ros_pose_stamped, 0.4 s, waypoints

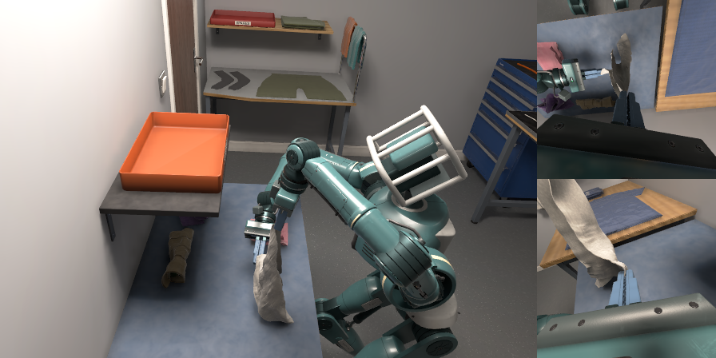R 460 35 144, 15 87 -46, 98 -17 0, 2. L 413 141 383, 18 0 -98, 33 94 6, 2. Base. Camera 492 892 1028, -5 -83 -56, -100 2 6
right_pose: {position: {x: 0.4598, y: 0.0353, z: 0.1440}, orientation: {x: -0.655, y: -0.549, z: -0.397, w: 0.334}}
right_gripper: {position: 0.0019}
left_pose: {position: {x: 0.4134, y: 0.1410, z: 0.3828}, orientation: {x: 0.169, y: 0.981, z: 0.017, w: 0.089}}
left_gripper: {position: 0.0016}
base: {forward: 0.0000, left: 0.0000, turn_left: 0.000}

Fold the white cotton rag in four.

right_pose: {position: {x: 0.4549, y: 0.0220, z: 0.1590}, orientation: {x: -0.666, y: -0.571, z: -0.365, w: 0.313}}
right_gripper: {position: 0.0005}
left_pose: {position: {x: 0.4124, y: 0.1566, z: 0.3831}, orientation: {x: 0.244, y: 0.966, z: 0.016, w: 0.087}}
left_gripper: {position: 0.0000}
